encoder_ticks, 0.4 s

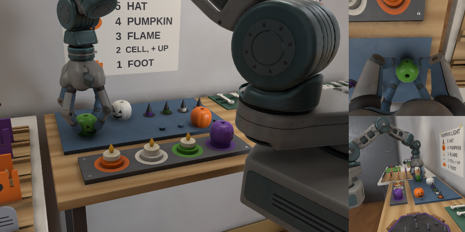R joints -62 54 50 77 0 53 -18, 608 208 44, 0 0 -100, 90 43 0, 50, tips 0 -34 156, 35 0 157, 0 35 157, -34 0 157. Torso joints 575. Camera -85 557 377, 67 -63 -38, -67 -74 4
1345,2666,2613,2928,2047,2651,1846,50,0,-34,156,35,0,157,0,35,157,-34,0,157,575

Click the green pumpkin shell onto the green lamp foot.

1343,2672,2559,2945,2047,2688,1842,35,0,-8,144,-2,0,137,0,-4,136,4,0,136,575
